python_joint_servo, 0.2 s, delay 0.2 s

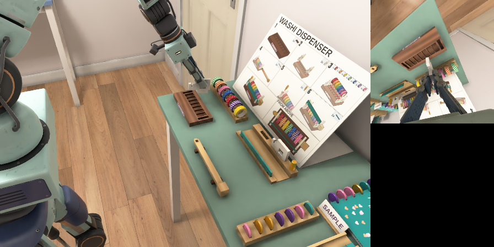R joints -37 46 3 102 -64 30 113, 547 268 99, 47 -16 -87, 31 95 0, 7. Torso joints 442. Base. Camera 212 -503 672, 25 70 -67, 94 -34 0
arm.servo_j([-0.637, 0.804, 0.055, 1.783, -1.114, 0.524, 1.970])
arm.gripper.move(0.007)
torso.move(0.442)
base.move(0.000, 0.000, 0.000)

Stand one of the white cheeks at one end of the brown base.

arm.servo_j([-0.740, 0.813, 0.007, 1.841, -1.300, 0.378, 2.006])
arm.gripper.move(0.000)
